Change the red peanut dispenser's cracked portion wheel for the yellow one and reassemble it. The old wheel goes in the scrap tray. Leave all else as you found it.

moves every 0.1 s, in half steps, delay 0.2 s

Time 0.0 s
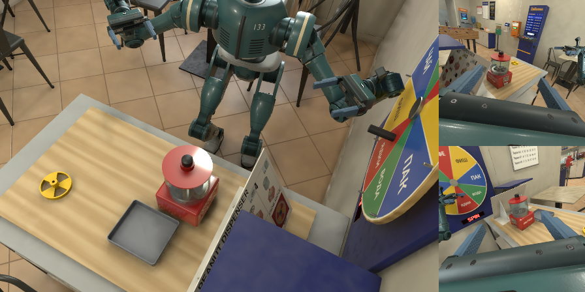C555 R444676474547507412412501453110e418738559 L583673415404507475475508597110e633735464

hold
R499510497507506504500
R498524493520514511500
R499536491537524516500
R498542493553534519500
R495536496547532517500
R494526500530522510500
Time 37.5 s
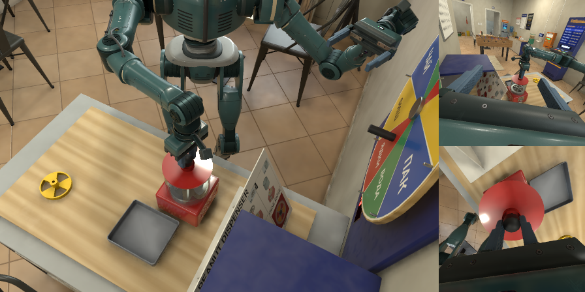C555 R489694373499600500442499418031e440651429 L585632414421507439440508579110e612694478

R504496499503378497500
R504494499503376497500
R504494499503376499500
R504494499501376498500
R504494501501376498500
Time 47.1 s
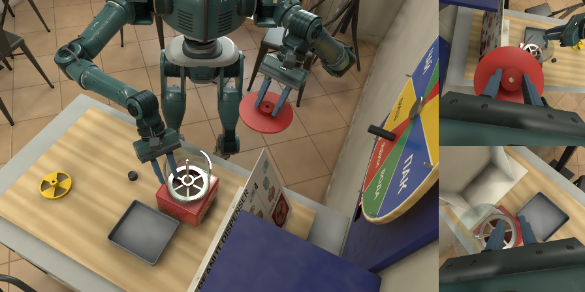C555 R477702362529582450414500449030e405668437 L537661392468583454418500557039e600666451

R499528502
R500516500
hold
hold
R499500502500500500470
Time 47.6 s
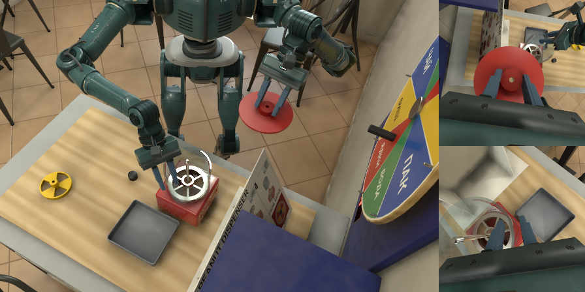C555 R477709362529582450414500449030e405672438 L537661392468583454418500557039e600666451

hold
hold
hold
hold
hold
hold
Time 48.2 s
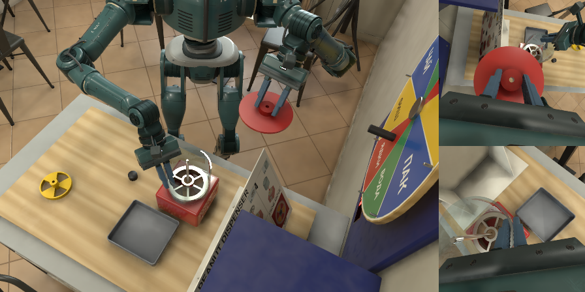C555 R477709362529582450414500449007e405672438 L537661392468583454418500557039e600666451

hold
R500486500
R500474500
R501462498
R502456501
R500438500
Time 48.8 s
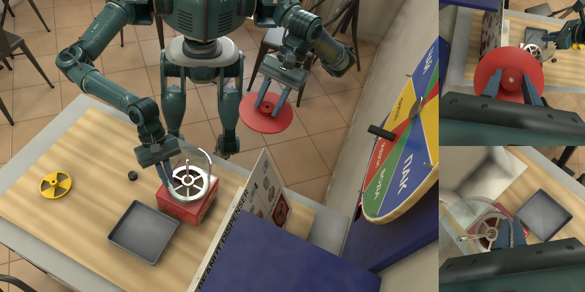C555 R477706362529582450414499449007e405671438 L537661392468583454418500557039e600666451

R500422500e502460492
R501408498e504454493
R502406501e506452494
R502404501
R500410500
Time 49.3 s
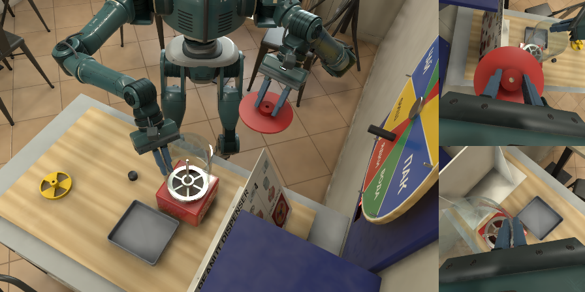C555 R477688362529582450414499449007e406663436 L537661392468583454418500557039e600666451

R500426500
R500450500
R500474500
hold
hold
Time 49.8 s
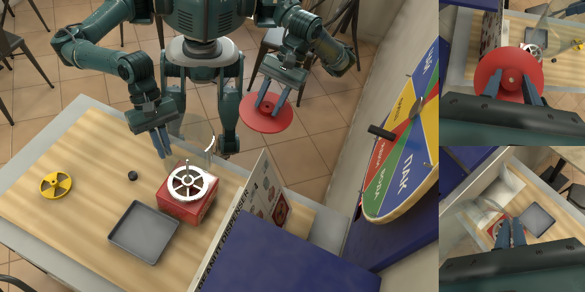C555 R477669362529582450414499449007e409653435 L537661392468583454418500557039e600666451

R500498500501500498500
hold
R497498503
R479494514
R458488526
R435478540
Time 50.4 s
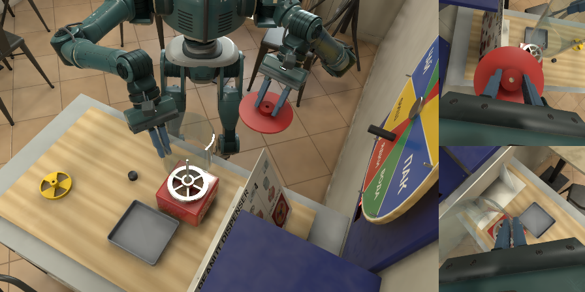C555 R477669362529582450414500449007e409652435 L537661392468583454418500557039e600666451

R421476548
R422488552
R434508554503498499500
R448540557
R459564556500498500500
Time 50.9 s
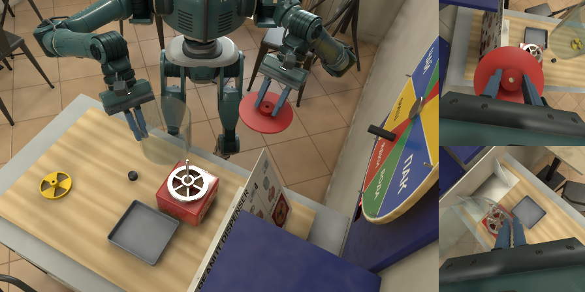C555 R461665372529581450414499449007e393653443 L537661392468583454418500557039e600666451

R469586555500498500500
R479592552
R486598548
R490598545
R490600543
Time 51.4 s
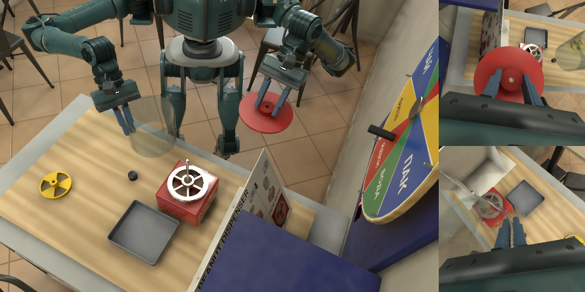C555 R451682386530581450415499448007e379661458 L537661392468583454418500557039e600666451

R491600539
R493602535503498499500e483518534
R496602532
R497600528
R497594522500498500500
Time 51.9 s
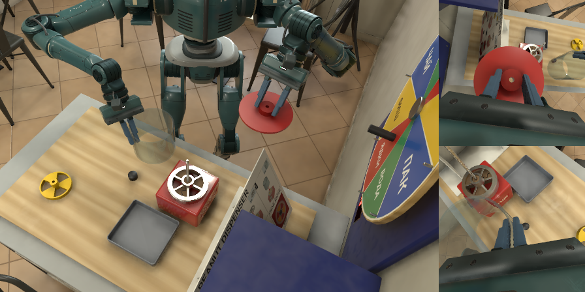C555 R448709397530582451415500447007e372668469 L537661392468583454418500557039e600666451

R498574512
R500552506
R499536502
R499526502
R499514502
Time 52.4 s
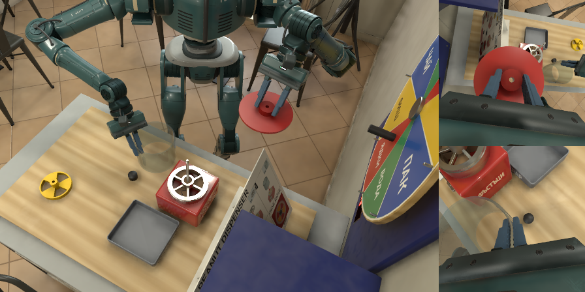C555 R448731401531582451416500446007e372675472 L537661392468583454418500557039e600666451

hold
hold
R502500501
R502500501499500502519
hold
hold
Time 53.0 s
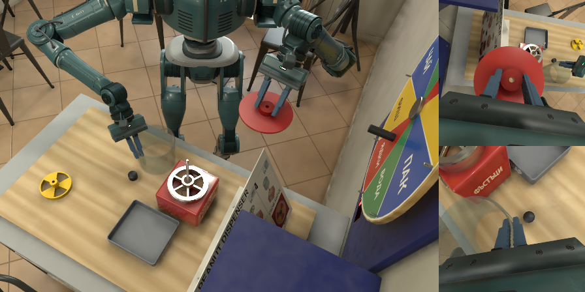C555 R448735401531582451416500446007e372676472 L537661392468583454418500557039e600666451

hold
R498496499
R500476500
R501454498500500500534
R503446497
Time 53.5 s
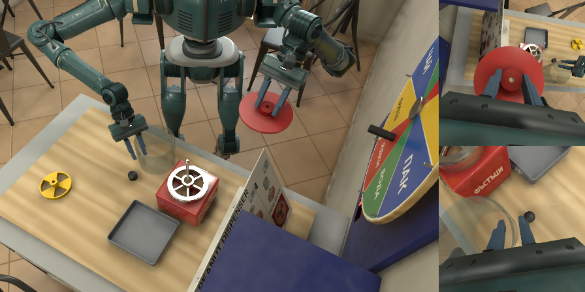C555 R448734401530582451416499446026e372676472 L537661392468583454418500557039e600666451

R508452494
R530458480498500499500e514494471
R555462467497498497500e532500447
R576464455497496497500
R586466450497496497500
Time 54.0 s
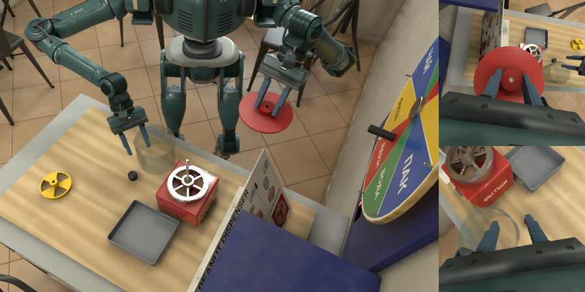C555 R450723399531582451416499446056e373673469 L537661392468583454418500557039e600666451

R591464446497496497500
R591464446494496498500
R588470449494496498500
R581476453
R561488461497498497500
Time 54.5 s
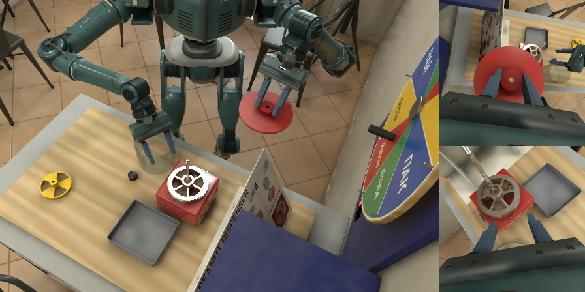C555 R472713386534579450418500443060e388676450 L537661392468583454418500557039e600666451

R540502473
R517506487
R506504496
hold
R500500500
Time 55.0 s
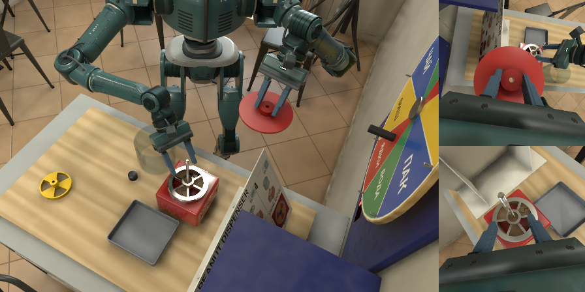C555 R486711377536578449419500442060e401677441 L537661392468583454418500557039e600666451

R501502498
R504518493
R509536486
R511544480
R511542480
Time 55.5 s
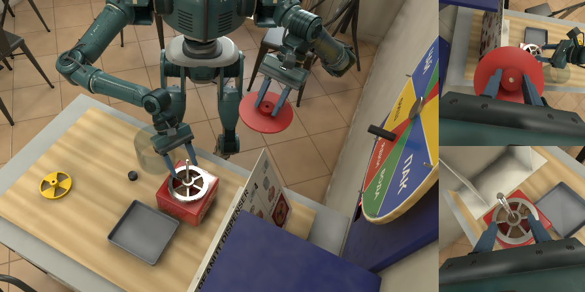C555 R487713376536578449419500442060e402678441 L537661392468583454418500557039e600666451

R511534487
R508524490
R504512495
R501504498
hold
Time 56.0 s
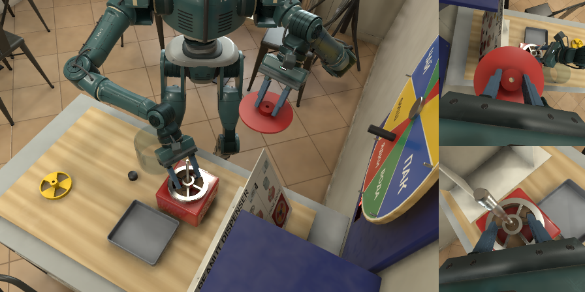C555 R490722372536578449419500442060e406682440 L537661392468583454418500557039e600666451

R500500500500500500460
R500500500500500500460
R500500500500500500460
R500500500500500500460
R500500500500500500460
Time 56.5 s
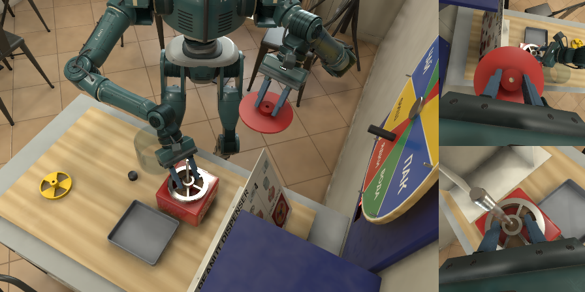C555 R490723372536578449419500442044e407682440 L537661392468583454418500557039e600666451

hold
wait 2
R500484500e497484495
R500466500
R500440500
R500424500
